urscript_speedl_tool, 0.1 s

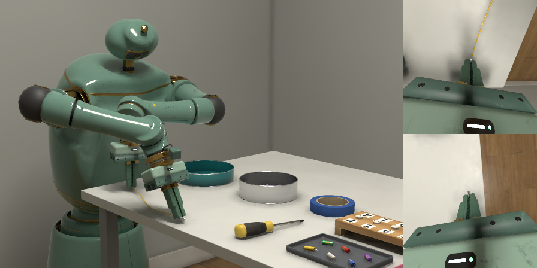R -58 501 1573, 34 89 -32, -69 1 -72, 4. L -203 501 1856, -3 100 6, -90 0 -43, 4. Camera 524, 0 19 98, 100 1 0

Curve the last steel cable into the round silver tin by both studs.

speedl(in_tool([0.085, -0.016, -0.167, -0.28, -0.04, 0.58]), a=5) # right
rq_move(255) # right
speedl(in_tool([-0.010, -0.068, -0.192, -0.02, 0.00, -0.26]), a=5) # left
rq_move(255) # left
